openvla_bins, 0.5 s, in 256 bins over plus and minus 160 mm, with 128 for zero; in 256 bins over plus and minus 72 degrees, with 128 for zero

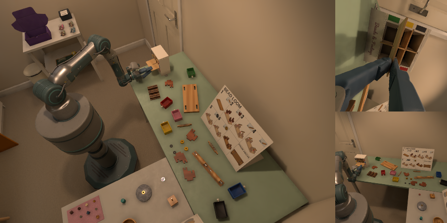R -135 -348 1561, 91 -41 12, -14 -54 -83, 2. Base. Camera 1164, -10 -56 -82

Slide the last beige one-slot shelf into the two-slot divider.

148 118 131 128 127 128 0 128 128 128
